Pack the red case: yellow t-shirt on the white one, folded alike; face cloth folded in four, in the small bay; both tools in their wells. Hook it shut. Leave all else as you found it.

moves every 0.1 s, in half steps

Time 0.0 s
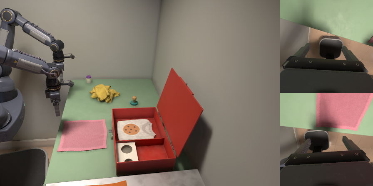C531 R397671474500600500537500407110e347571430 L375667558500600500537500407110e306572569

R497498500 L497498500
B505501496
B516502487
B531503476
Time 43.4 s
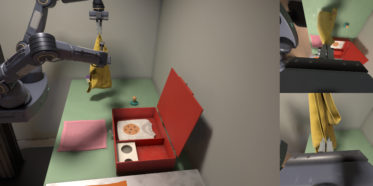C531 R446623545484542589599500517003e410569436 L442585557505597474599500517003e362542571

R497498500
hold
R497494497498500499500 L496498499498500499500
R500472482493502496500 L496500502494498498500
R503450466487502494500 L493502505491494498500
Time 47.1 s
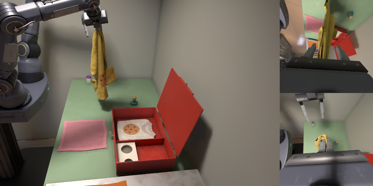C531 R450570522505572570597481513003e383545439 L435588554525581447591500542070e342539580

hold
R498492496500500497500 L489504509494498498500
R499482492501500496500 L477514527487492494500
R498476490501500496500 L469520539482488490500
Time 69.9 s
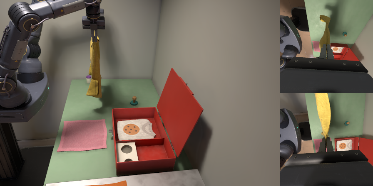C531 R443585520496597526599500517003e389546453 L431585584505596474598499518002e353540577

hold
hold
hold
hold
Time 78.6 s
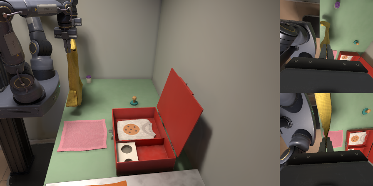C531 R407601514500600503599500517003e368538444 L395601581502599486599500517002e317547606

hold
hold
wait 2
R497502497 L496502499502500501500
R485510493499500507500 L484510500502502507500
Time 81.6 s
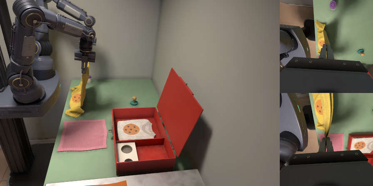C531 R426632515486599501598514517003e392542455 L413631585488598487598514515002e351538593

L498498499
hold
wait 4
R496468499500500497500 L494468498503500497500
R491436498501500496500 L491436498504500495500
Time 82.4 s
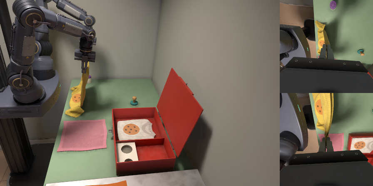C531 R426631514486599501598514517003e391541455 L413631585488598487598514515002e349538594

R487424497501500493500 L488424498504500495500
R490424497501500493500 L490426499504500495500
R491428498501500496500 L491428498504500495500
R493430496501502496500 L494430498504500495500
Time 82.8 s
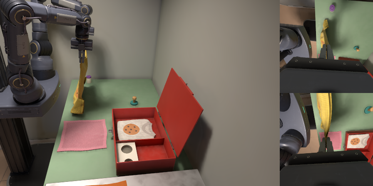C531 R424613514491600502598508517003e383539451 L411613585493599491598509516002e339539597

R497444495500508494500 L515444497502506494500
R502460494500514494500 L539460494501514496500
R508468491501516496500 L551468493501518496500
R508468491501518496500 L552468492500518494500
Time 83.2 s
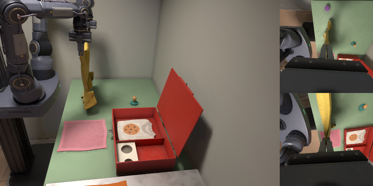C531 R425603513495600503600504509003e379539450 L418603584495600493600505508002e343538595

R505468491501518496500 L551466493500518494500
R506468492500516494500 L548468493501516496500
R508466491500518494500 L551468493500516494500e543498474
R505470491500520497500 L551470493500518494500
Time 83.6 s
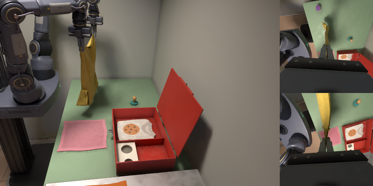C531 R426596511500600503600501495003e377538449 L430596583498600493600502495002e353537591

R497480492498522496500 L551480483500522494500
R491490492498526493500 L553490475500526494500
R488496492500528494500 L554496470498528493500
R487498491500530494500 L556496469498528493500
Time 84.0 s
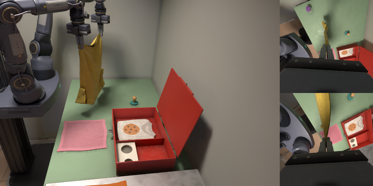C531 R426594510503600502598497479003e374538447 L440593579500600492598498479002e363538586

R487496491497528495500 L556496469498528493500
R487496491497528495500 L556496469498528493500
R487496491500528494500 L554496470498528493500
R487496491500530494500 L554496467498528493500
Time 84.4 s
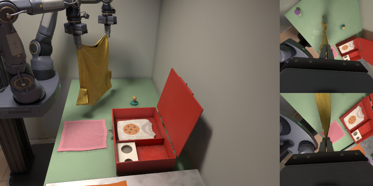C531 R423593508508600500591493459003e371538446 L453593573503600491591494459002e374541581

R487498491497530495500 L549498458498528493500
R487500491494530495500 L543500447498530490500
R484502491494528495500 L538502443498530490500
R484502491495528493500 L537502442498528490500
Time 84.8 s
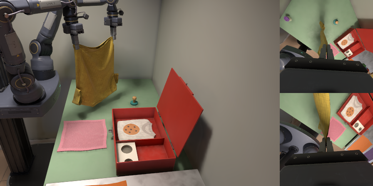C531 R421593506512599494577487438003e369538445 L465593561506599488578487438002e383545577

R484502491495528493500 L535502443498528490500
R484502491494530495500 L537500442498528490500
R484502491494530495500 L538500443498528490500
R485502493494528495500 L535502443496528489500
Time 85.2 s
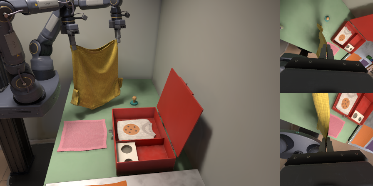C531 R418594504514598488563482425003e369538445 L472593550510598485564482425002e391549572

R487502494492528494500 L530504437493530489500
R490504494490530494500 L523504430492530491500
R492504494488530495500 L519504429491528492500
R492504494490528497500 L519504429489528491500
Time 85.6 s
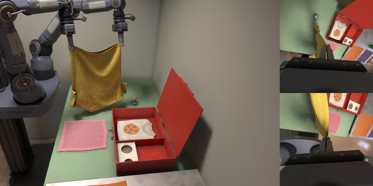C531 R416595502514596477542473413003e371538447 L479595534513597477543474413002e397554567

R491504495490528497500 L520504428489528491500
R491504495490528497500 L520504428491530489500
R493504496488530495500 L519504429491530489500
R491504495488528495500 L516504432491528492500
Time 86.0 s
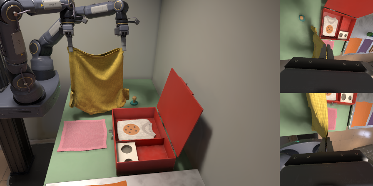C531 R415596501512594469525467409003e374538450 L483596520513594469523466409002e404561561

R494502498494516498500 L508502457494516495500
R496500499498506499500 L502500486
hold
L497498503500500500500
